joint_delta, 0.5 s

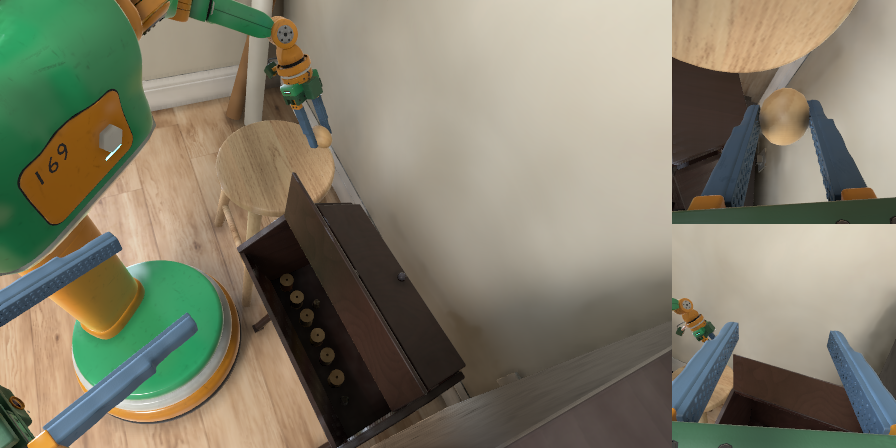R joints 8 34 40 137 -60 83 -21, 287 -110 949, 35 93 -7, 93 -35 -1, 80. L joints -46 49 34 81 92 -50 -61, 243 440 567, 48 -13 -87, 25 97 0, 41. Torso joints 597. Camera 428 -179 1245, -9 52 -85, 93 36 12

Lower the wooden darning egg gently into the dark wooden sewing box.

R493493503499499505492500 L507498492492501503492491 T512
